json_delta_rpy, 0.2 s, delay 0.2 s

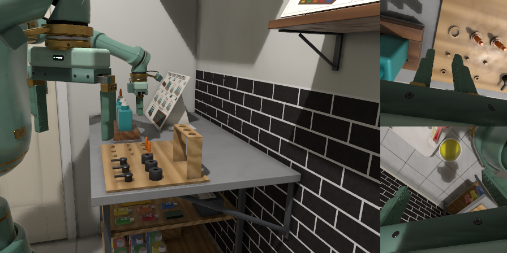R 385 -314 257, -1 0 -100, -94 34 0, 110. L 413 420 143, 1 0 -100, 26 -97 0, 28. Base. Camera 536 -784 375, 6 97 -23, 100 -6 3

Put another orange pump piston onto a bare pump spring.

{"left": {"position": {"x": 11.1, "y": -26.3, "z": -19.5}, "rotation": {"roll": -0.2, "pitch": 0.0, "yaw": 0.0}}}
